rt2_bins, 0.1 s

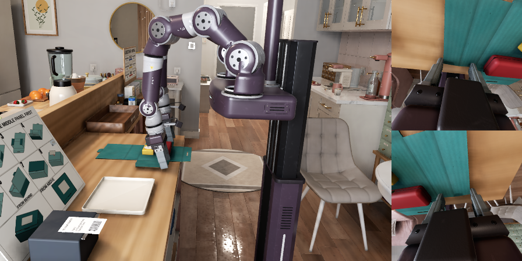R 310 -263 26, -25 7 -96, -3 -100 -6, 63. L 313 27 23, -26 -5 -96, -3 -100 6, 63. Base. Camera 216 1204 498, -1 -96 -28, -100 0 4

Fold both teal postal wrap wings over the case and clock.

0 128 129 131 126 128 128 92 128 127 131 130 128 128 93 128 128 128
